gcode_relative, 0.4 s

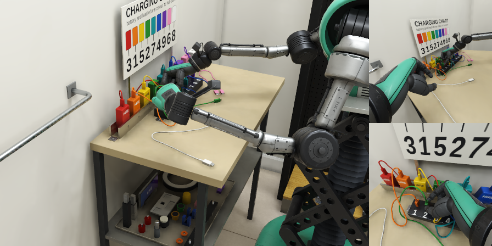R 607 57 60, 4 61 -79, 100 -5 1, 4, tips 14 33 124, 18 57 126, 6 45 63, -10 43 56, -22 42 50. L 454 304 163, 7 -62 -78, -79 45 -42, 8, tips 15 -31 125, 15 -64 125, 6 -44 74, -10 -40 66, -21 -39 60. Base. Camera 13 1311 744, 33 -80 -50, -91 -40 4

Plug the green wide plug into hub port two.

T1 G91 G1 X-0.3 Y-0.4 Z2.2 A-3.6 B0.2 C-0.4 S0.0
T1 M100 (thumb) -0.2 -2.5 1.8
T1 M100 (index) 0.2 1.6 0.7
